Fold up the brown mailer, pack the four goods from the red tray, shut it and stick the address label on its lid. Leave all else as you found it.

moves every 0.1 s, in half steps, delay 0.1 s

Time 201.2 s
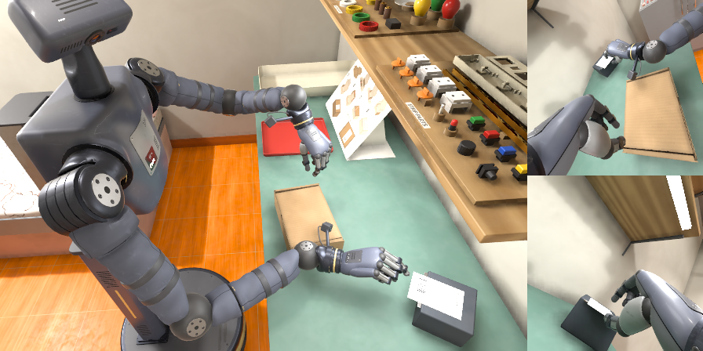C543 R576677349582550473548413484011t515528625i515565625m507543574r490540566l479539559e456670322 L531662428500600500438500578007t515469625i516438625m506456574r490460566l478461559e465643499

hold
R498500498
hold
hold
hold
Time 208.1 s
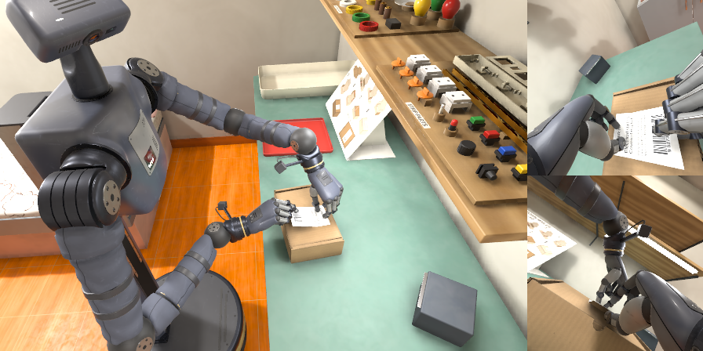C543 R515678399583550524548413514006t516532624i516561625m507544565r490542559l478540554e425676313 L537681403501600499438501578007t515470624i516440625m506456574r490460566l478461559e471651480

Rt499496500m500499504r500500504l500500503 Lt501496500
Rt499498500r500500502l500500502 Li500500501
Rr500500502l500500502 Lt501493499i501505499m500500498r500500498l501500498
Rt499500500m499500502r500500502 Lt501489497i501510497m500500497r500500497
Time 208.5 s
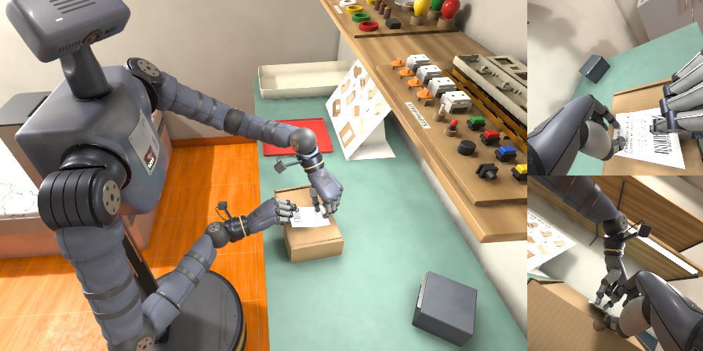C543 R515678399583550524548413514012t515526624i515564626m507543571r490541563l478540558e425676313 L537681403501600499438501578007t515470624i516439625m506456574r490460566l478461559e471651480

Rt499501500m499501502r500500502 Lt501490497i501507497m500500497l501500497
Rt499502500r500499501 Lt501494499i500501500m500500497r500500497
R500502496r500499501 Lt500501501i498491503m500500502r500500502l500500502
R498502496t500502500 Lt500502502r500500502l500500502
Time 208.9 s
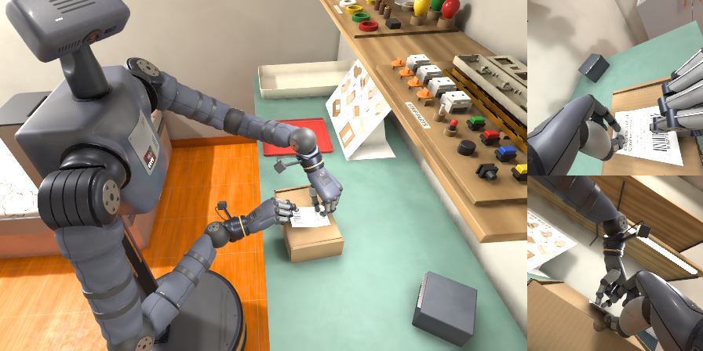C543 R514678399583550524548413514011t514527624i515564626m506543574r490541566l478539559e425676313 L537682404500600500438500578001t515467623i517446623m506456571r490460563l479461556e471651480

R498502496t500502500m500500501 Lt500502502i499492502m500500502
Li499492502m500500502r500500501l500500501
R504502500 Lt500501501i499493502r500500501
L506504500i499493501
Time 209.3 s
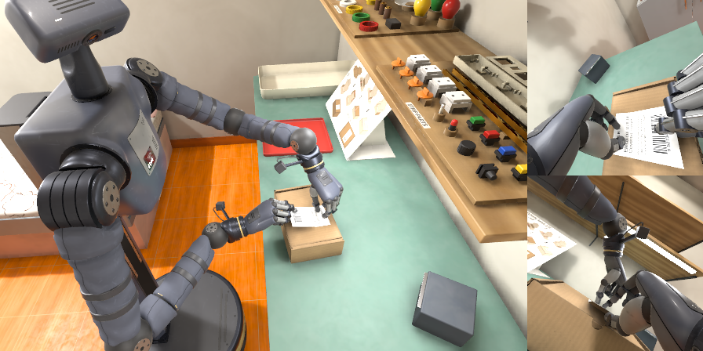C543 R513678399583550524548413514009t515530624i515564626m506543574r490540566l478539559e424676312 L537681403500600500438500578005t515469625i516440625m506456574r490460565l479461559e471651480

hold
Li499494501
Lt500499499i499495501
R500500500
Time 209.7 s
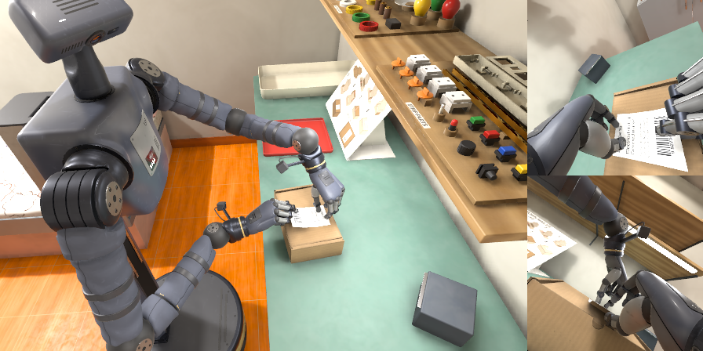C543 R514678399583550524548414514008t515530624i515564626m506543574r490540566l478539559e424676312 L538681403500600500438500578009t515470625i515437625m506456575r490460566l479461559e472650479

Lt500499499i499497501
R500500500 L498518502
R496498500 L496532506i499498501
R484498499 L492538508
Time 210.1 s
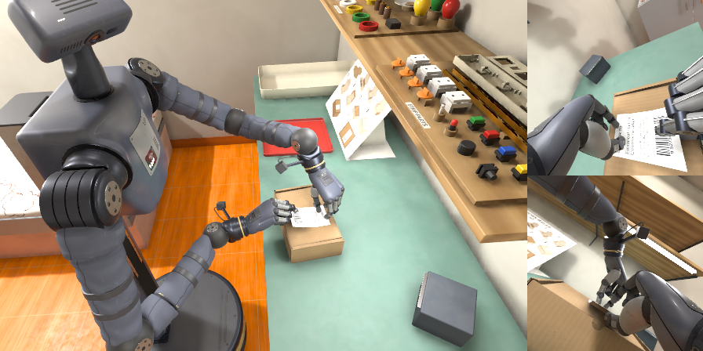C543 R514678399583550524548413514008t515530624i515564626m506543574r490540566l478539559e424676312 L538681403501600499438502578007t515469624i515437625m506456575r490460566l479461559e471651480

R474500497 L494538508
R472502493
R472500493 Lt500501501i499499501
R480500495 Li500499500
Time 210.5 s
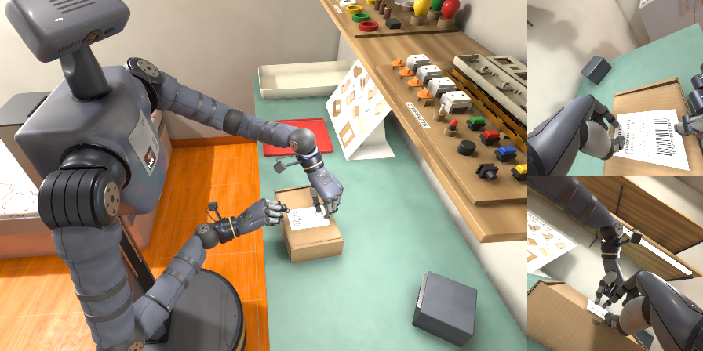C543 R507677398583550524548413514008t515530624i515564626m506543574r490540566l478539559e420675311 L537681403503600498438504578007t515468624i515436626m506456575r490460566l479461559e470651480

Lt500501501
Lt500502501
Li500501500
Lt500503501
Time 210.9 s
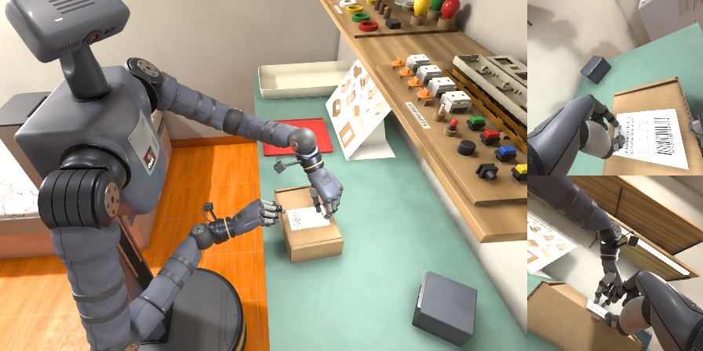C543 R505677397583550524548413514008t515530624i515564626m506543574r490540566l478539559e418675309 L537681403502600498438503578006t515467624i515435626m506456575r490460566l479461559e470651480

Lt500504501i500502500
R506502502
R510502502 Li500502500
Lt500504501i500503500
hold
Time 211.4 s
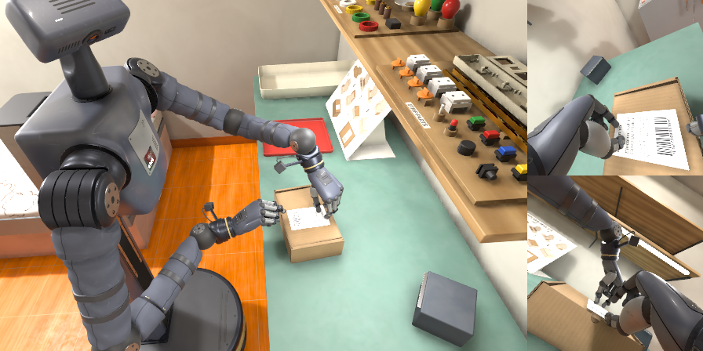C543 R505677397583550524548413514008t515530624i515564626m506543574r490540566l478539559e418675310 L537681403502600498438503578006t515468624i515436626m506456575r490460566l479461559e470651480

R506504500 Lt500504501
Lt500504501i500503500
R504500498 Lt500507501i500501500
R499480480 L494518508i500500499
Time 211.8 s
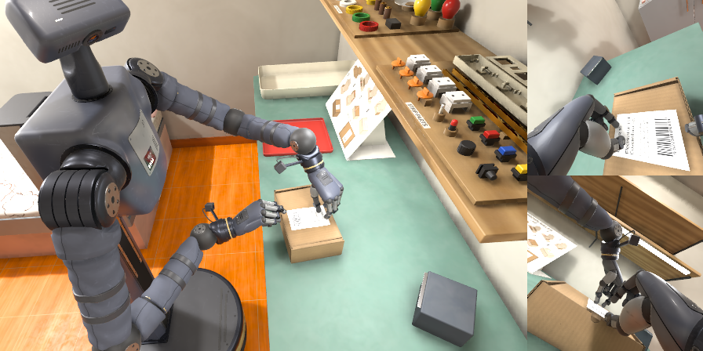C543 R506677397583550524548413514008t515530624i515564626m506543574r490540566l478539559e419675310 L537681403502600498438503578007t515468624i515437626m506456575r490460566l479461559e470651480

R494456456t500498500i499502500 L492496506t500508501
R504452440t500490500i499511500 L462488497i500501499
R520464435t500481500i499519500e510464440 L423490483t500502500
R534474433t500475500i500525500e522462441 L431506484t500497499i500499500
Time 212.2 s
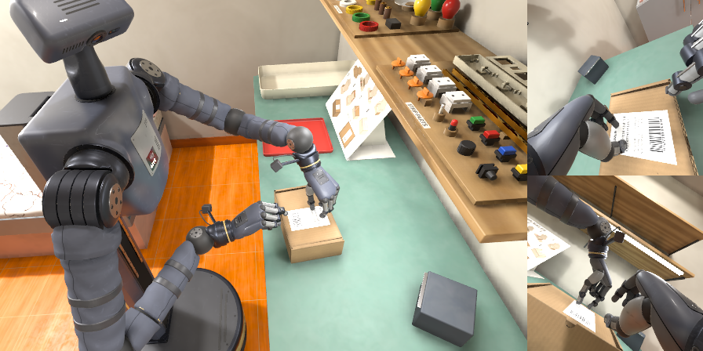C543 R506669387583551524549414514016t515525624i515569626m506543575r490540566l478539559e417671302 L532680402500600500438500578014t515476625i515437625m506456575r490460566l479461559e470652481

R543482428t500476500i500523500e522460443 L472520495t500496499
R551486428e520458447 L498530500i500499500
R554486430e520456451 L504532500t500498500
R551488428e518454453 L502534502t500496499i500499500
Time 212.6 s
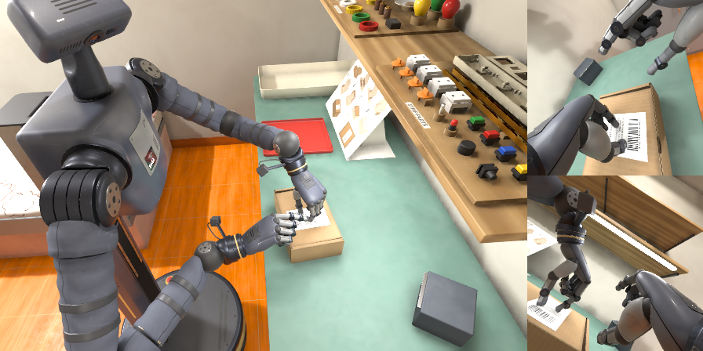C543 R516665372583550524548413514056t515499625i515595626m506543575r490540566l478539559e422662289 L525682401501600499437501578013t515474624i516437625m506456575r490460566l479461559e466655483

R552490430e514456457 Lt500491498i500504499m500500498r500500499l500500499
R540494453e509472474 L502514502t501487497i501508498m500500497r500500497l500500497
R521500481e504490492 L500492502i501509498l501500497
L472484499m500500497r500500497
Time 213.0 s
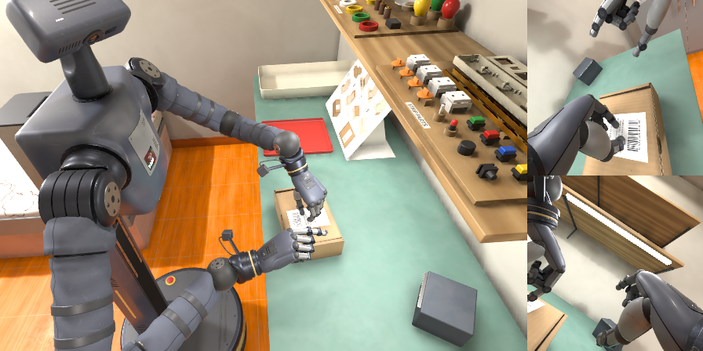C543 R524663360583550524548413514057t515497625i515596626m506543575r490540566l478539559e425653280 L525682401500600500438500578007t515469623i516438624m506456573r490460565l479461558e466654482

R496498502 L438484494t499507502i499492502m500500502r500500502l500500502
L442504494t499509503r500500502l500500502
L476520497
L498530498r500500502l500500502
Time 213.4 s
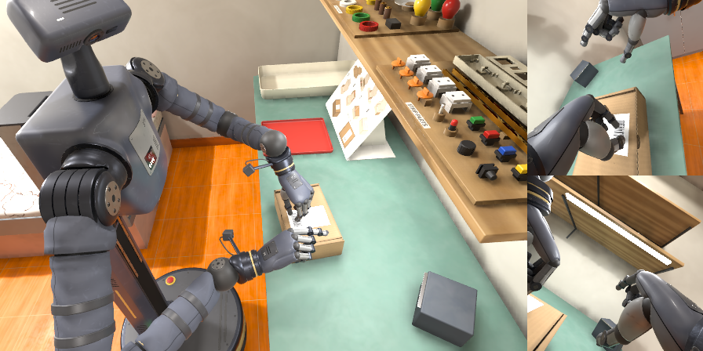C543 R524662360583550524548413514057t515497625i515596626m506543575r490540566l478539559e425653280 L515681400500600500438500578008t515469624i516437625m507456574r490460565l479461558e463656485

L504530500
L500532502
L500530502
L502512502i499497501
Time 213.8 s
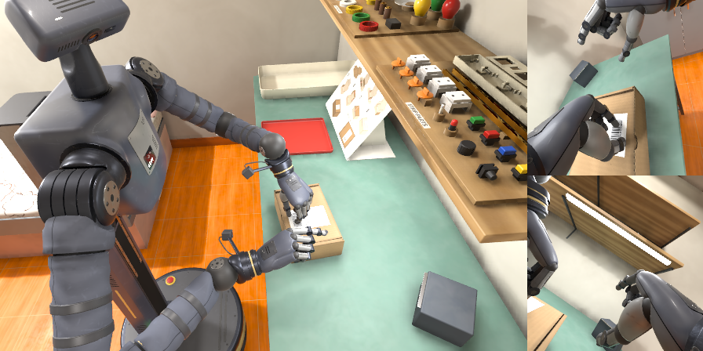C543 R524662360583550524548413514057t515497625i515596626m506543575r490540566l478539559e425653280 L516682400501600499437501578009t515471624i515437625m507456574r490460566l479461560e462657484

L502486504
L499454520
L492426542t500503500i500497501
L484432565498494496500t500511500i500490500
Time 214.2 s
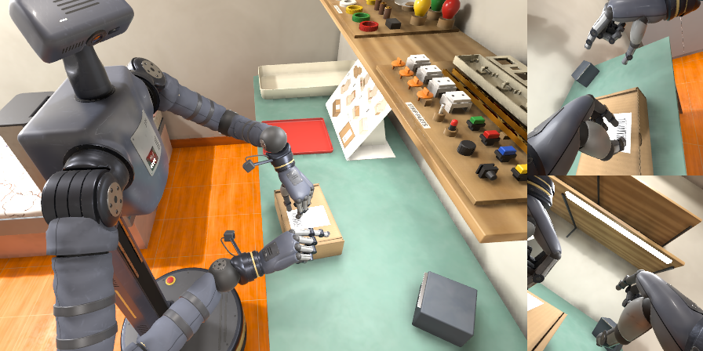C543 R525663360583550524548414514057t515497625i515596626m506543575r490540566l478539559e425653280 L516676402500600500437500578011t515471625i515434626m507456574r490460567l479461560e463655486

L481456579494486492500t500519500i500482500
L481472589492482492500t500525500i500476500
L479478595492480492500t500522500i500479500
L477480597492480492500i500487499
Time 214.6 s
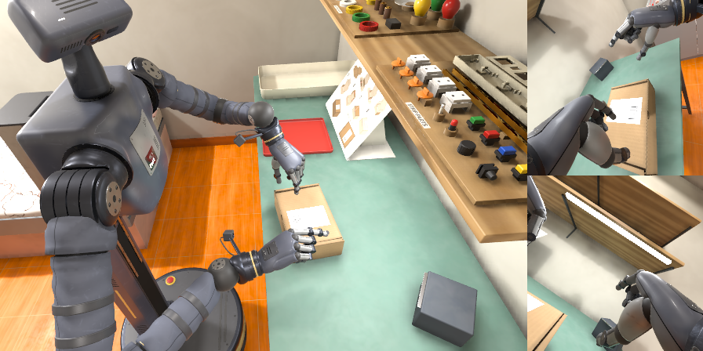C543 R525663360583550524548414514057t515497625i515596626m506543575r490540566l478539559e425653280 L512666420506600496430507571043t515492625i515413626m507456574r490460567l479461560e456652500

L475482597494482492500
L477480597494482492500
L479480593492482492500
L486488563496488496500
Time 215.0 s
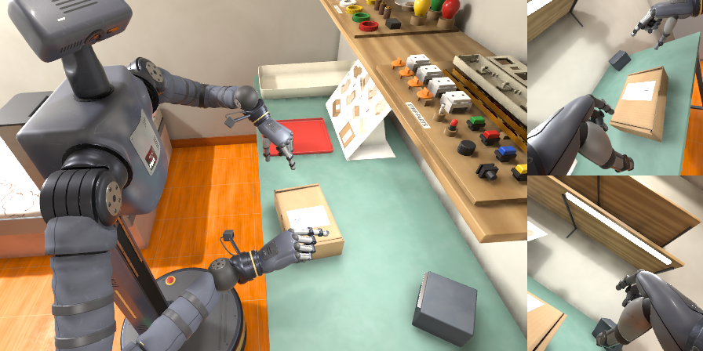C543 R525663360583550524548413514057t515497625i515596626m506543575r490540566l478539559e425653280 L507661441513599491421516559057t515502625i515404625m507456574r490460567l479461560e438645518

L495496524
L500500502500498500500
hold
hold
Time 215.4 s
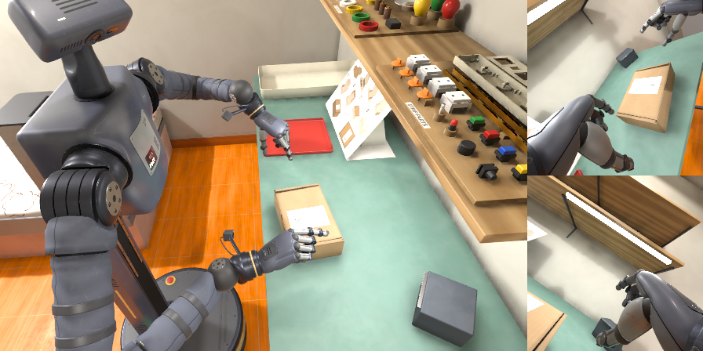C543 R525663360583550524548414514057t515497625i515596626m506543575r490540566l478539559e425653280 L505660447515598490419518556057t515502625i515404625m507456574r490460567l479461560e429640524

hold
L500500500
hold
R496500500
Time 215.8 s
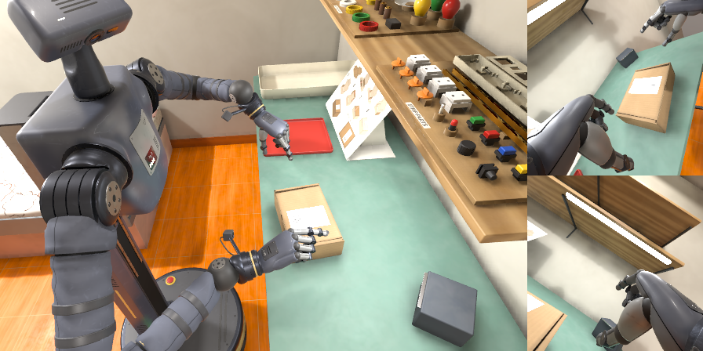C543 R525663360583550524548414514057t515497625i515596626m506543575r490540566l478539559e425653280 L505660447515598490419518556057t515502625i515404625m507456574r490460567l479461560e430640524

R494498500
hold
hold
hold
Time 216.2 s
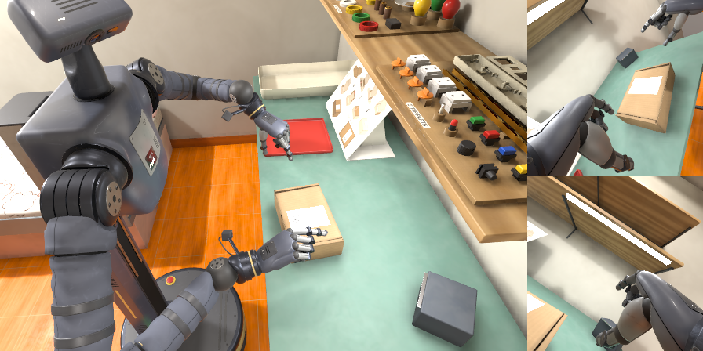C543 R524662360583550524548414514057t515497625i515596626m506543575r490540566l478539559e425653280 L505660447515598490419518556057t515502625i515404625m507456574r490460567l479461560e430640524

hold
hold
hold
hold
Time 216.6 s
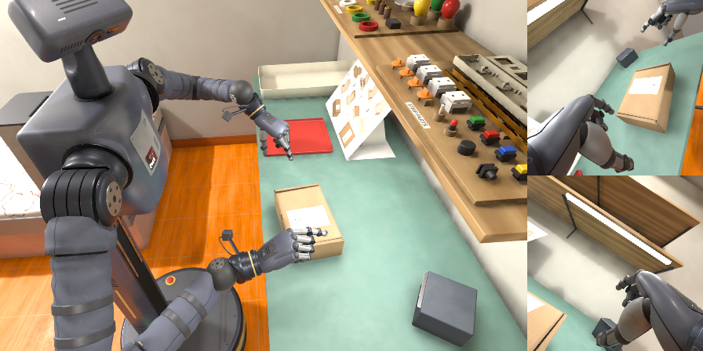C543 R524663360583550524548414514057t515497625i515596626m506543575r490540566l478539559e425653280 L506660447515598490419518556057t515502625i515404625m507456574r490460567l479461560e430640524

hold
hold
hold
hold
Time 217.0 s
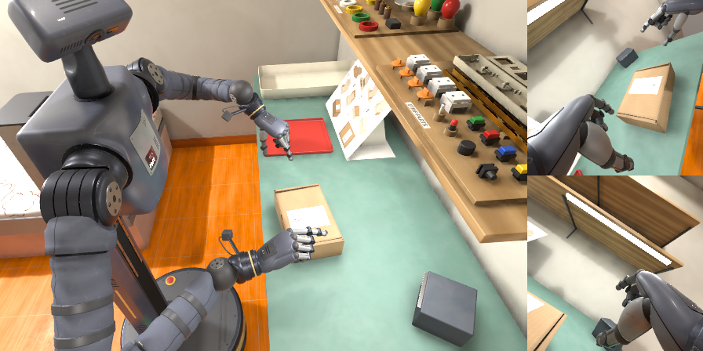C543 R524663360583550524548414514057t515497625i515596626m506543575r490540566l478539559e425653280 L506660447515598490419518556057t515502625i515404625m507456574r490460567l479461560e430640524

done
